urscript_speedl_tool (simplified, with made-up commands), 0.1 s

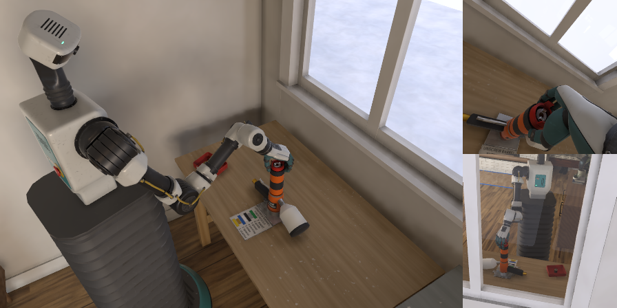R 125 951 988, 0 100 3, 96 -1 29, 49, tips 15 15 124, 21 79 126, 3 79 126, -12 71 122, -28 74 109. Base. Camera 1213, -3 66 75, 100 5 0

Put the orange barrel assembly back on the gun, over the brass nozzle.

speedl(in_tool([0.011, 0.003, 0.001, -0.01, -0.02, 1.99]), a=5)
rq_move(163)
set_thumb([0.000, 0.000, 0.000])
set_index([0.000, 0.000, 0.000])
set_middle([0.000, 0.000, 0.000])
set_ring([-0.007, 0.038, 0.003])
set_little([0.000, 0.000, 0.000])
set_base([0.000, 0.000, 0.00])
